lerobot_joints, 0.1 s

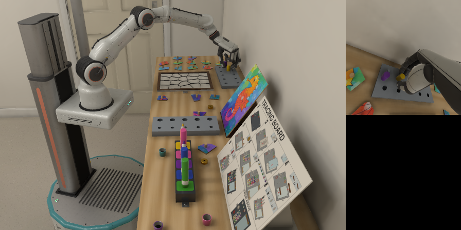R joints -52 50 58 -54 59 54, 638 576 54, 4 1 -100, 100 2 4, 29, tips 21 41 177, 33 91 178, 9 92 178, -14 57 94, -31 55 84. Torso joints 435. Base. Camera 824 -1187 766, -25 82 -52, 96 28 -2
{"j1.pos": -51.6, "j2.pos": 49.9, "j3.pos": 58.5, "j4.pos": -54.5, "j5.pos": 58.9, "j6.pos": 54.3, "grip.pos": 21, "thumb_x.pos": 21.1, "thumb_y.pos": 41.4, "thumb_z.pos": 176.7, "index_x.pos": 33.4, "index_y.pos": 91.3, "index_z.pos": 177.9, "middle_x.pos": 9.0, "middle_y.pos": 91.8, "middle_z.pos": 178.0, "ring_x.pos": -14.0, "ring_y.pos": 57.2, "ring_z.pos": 94.1, "little_x.pos": -30.6, "little_y.pos": 55.4, "little_z.pos": 84.2, "t1.pos": 434.9, "forward.pos": 0.0, "left.pos": 0.0, "turn_left.pos": 0.0}

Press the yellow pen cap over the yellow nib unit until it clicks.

{"j1.pos": -51.5, "j2.pos": 49.9, "j3.pos": 58.5, "j4.pos": -54.5, "j5.pos": 58.9, "j6.pos": 54.3, "grip.pos": 20, "thumb_x.pos": 21.2, "thumb_y.pos": 43.0, "thumb_z.pos": 176.7, "index_x.pos": 33.4, "index_y.pos": 90.3, "index_z.pos": 177.9, "middle_x.pos": 9.0, "middle_y.pos": 90.2, "middle_z.pos": 178.0, "ring_x.pos": -14.1, "ring_y.pos": 57.2, "ring_z.pos": 93.2, "little_x.pos": -30.3, "little_y.pos": 55.4, "little_z.pos": 84.3, "t1.pos": 434.9, "forward.pos": 0.0, "left.pos": 0.2, "turn_left.pos": 0.0}
